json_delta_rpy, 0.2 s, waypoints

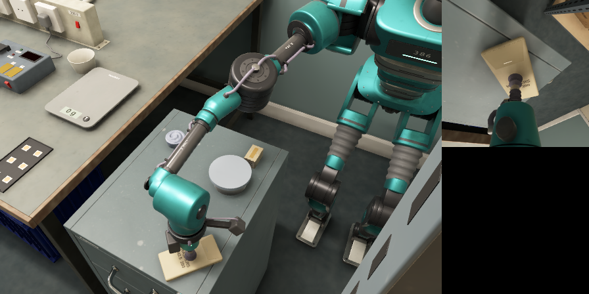R 639 -270 12, 4 -1 -100, 71 71 2, 0. Camera 893 -50 700, -58 -33 -74, -48 88 -1

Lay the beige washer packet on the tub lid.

{"arm": {"position": {"x": -4.0, "y": -1.1, "z": 23.0}, "rotation": {"roll": -0.1, "pitch": -0.2, "yaw": 0.0}}}
